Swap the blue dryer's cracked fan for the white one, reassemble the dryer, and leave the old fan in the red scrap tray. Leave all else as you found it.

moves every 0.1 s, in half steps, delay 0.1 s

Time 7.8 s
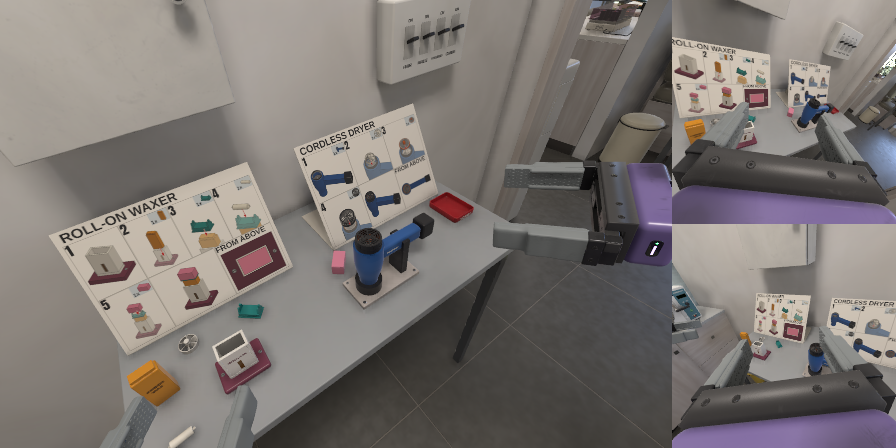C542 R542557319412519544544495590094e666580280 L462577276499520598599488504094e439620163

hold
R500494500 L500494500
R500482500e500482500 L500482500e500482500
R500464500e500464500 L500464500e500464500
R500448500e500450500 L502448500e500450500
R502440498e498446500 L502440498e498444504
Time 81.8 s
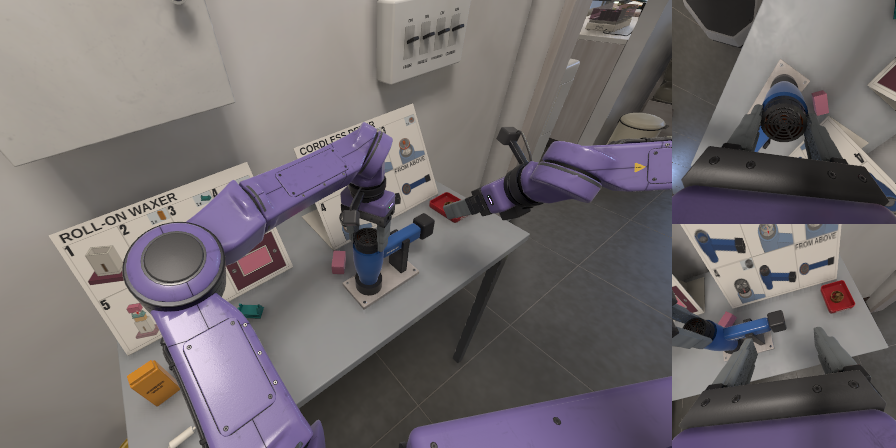C542 R558604375467572561588500548080e655553315 L508620367500600500416500554058e453563304

L500502500500586500500
L500502500500614500500
L500502500500618502500
L500502500500620502500
L500502500500620500500
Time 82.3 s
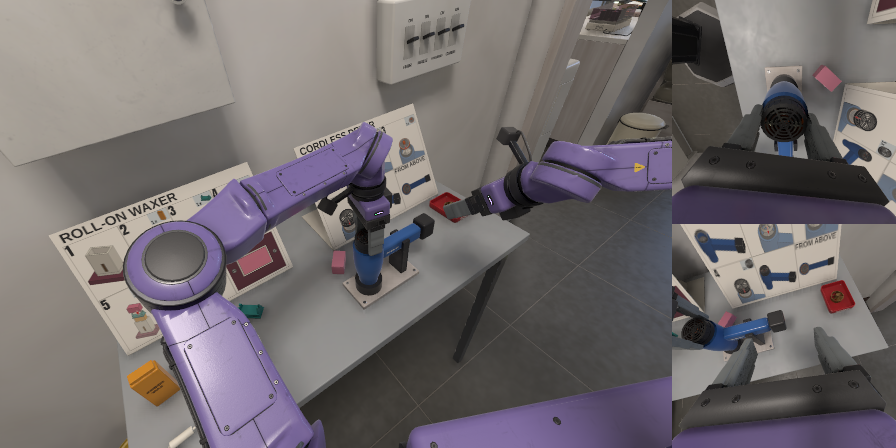C542 R558604375467572561588500548080e655553315 L508620367500600500482500598058e453563304

L500502502500620500500
L500502502502620500500
L500502502502620500500
L500502502502618500500
L500502502502618500500
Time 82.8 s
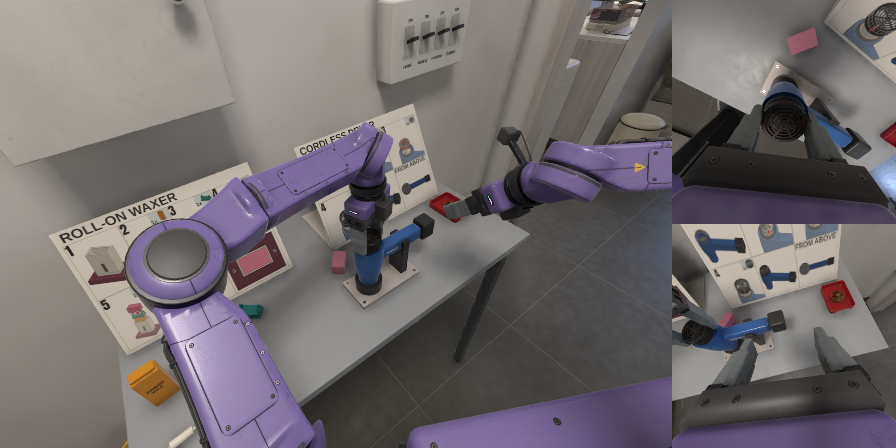C542 R558604375467572561588500548080e655553315 L508620367500600499572501570058e454562304

L500502502502618498500
L500502502502620498500
L500502502500618498500
L500500502500606498500
L500500500500590498500
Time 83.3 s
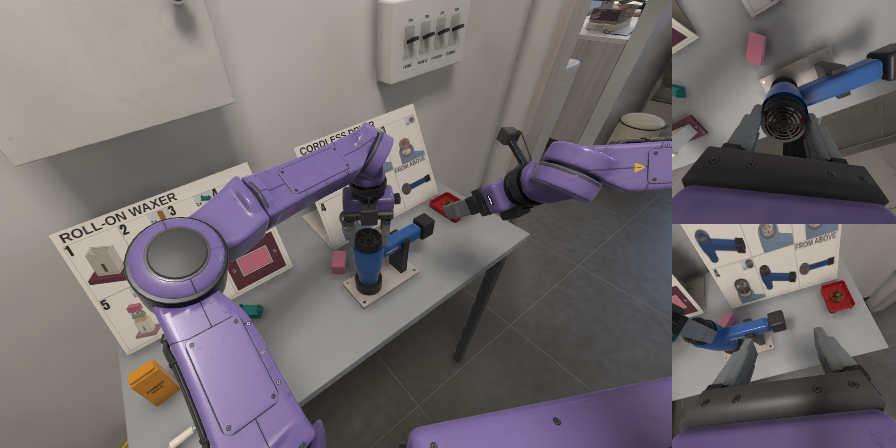C542 R558604375467572561588500548080e655553315 L508620367499600499598500483058e454561303

L502500500500572498500
L502500500502560498500
L502500500500554498500
L500500500500554500500
L500500500500554500500
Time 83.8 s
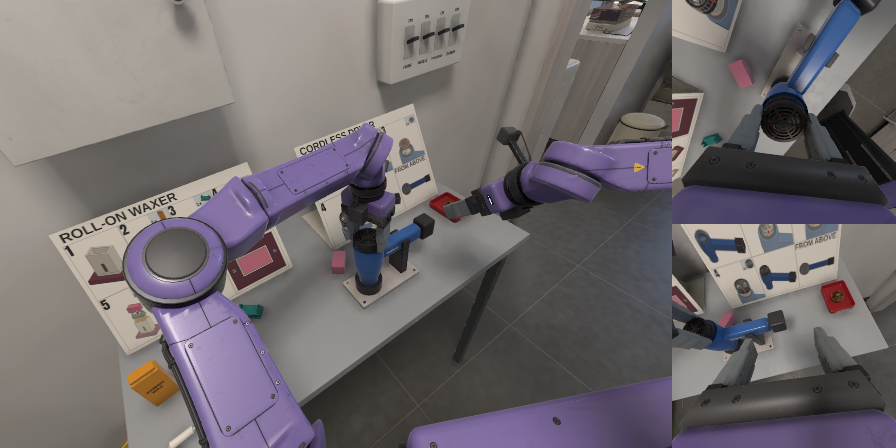C542 R558604375467572561588500548080e655553315 L508620367500600500577500436058e454561303

L500500500500554500500
L500500500500552500500
L500500500500554500500
L500500500500554500500
L500500500500552500500
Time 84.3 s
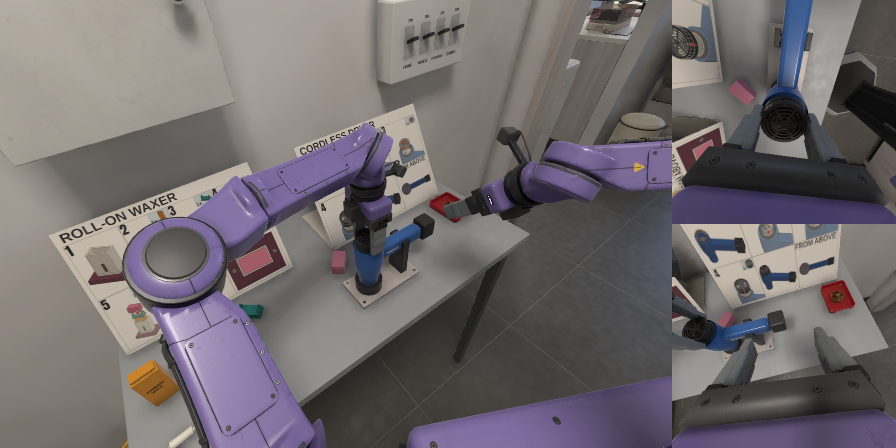C542 R558604375467572561588500548080e655553315 L508620367500600500544500410059e454561303

L500500500500494500500
hold
hold
hold
hold
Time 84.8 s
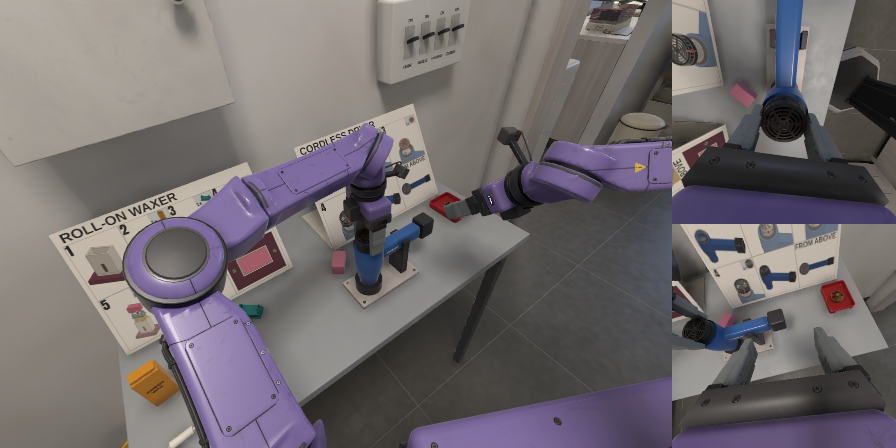C542 R558604375467572561588500548080e655553315 L508620367500600500545500411058e454561303

L500500500500496500518
hold
hold
L500500500500500500500
L500496500
L500480500
